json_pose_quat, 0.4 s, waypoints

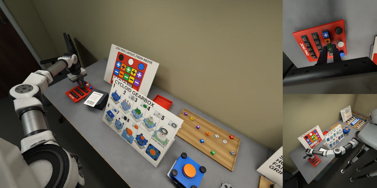R 593 571 61, 0 -1 -100, 100 0 0, 17. Base. Camera 336 -193 727, 53 42 -74, 64 -77 2
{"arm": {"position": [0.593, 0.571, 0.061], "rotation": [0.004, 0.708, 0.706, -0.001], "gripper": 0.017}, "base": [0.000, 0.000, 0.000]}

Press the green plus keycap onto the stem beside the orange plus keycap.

{"arm": {"position": [0.591, 0.570, 0.051], "gripper": 0.009}}
